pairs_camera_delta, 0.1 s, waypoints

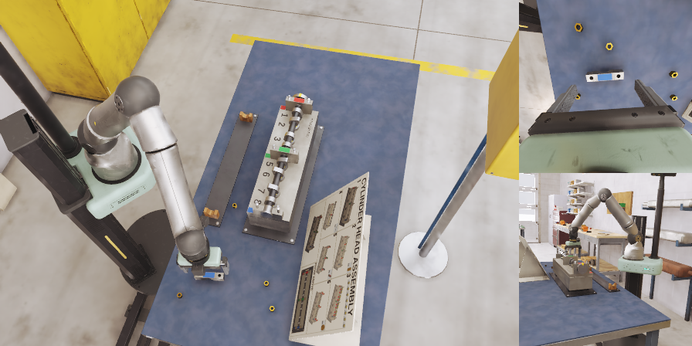R -154 277 1329, 7 51 86, 100 2 -9, 108. Base. Camera 1347, -7 -50 -86

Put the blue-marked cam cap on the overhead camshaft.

position x=+1 y=+10 z=+18 rotation rx=-0.1 ry=+0.8 rz=+0.3 | base forward=+0 left=+0 turn_left=+0.0
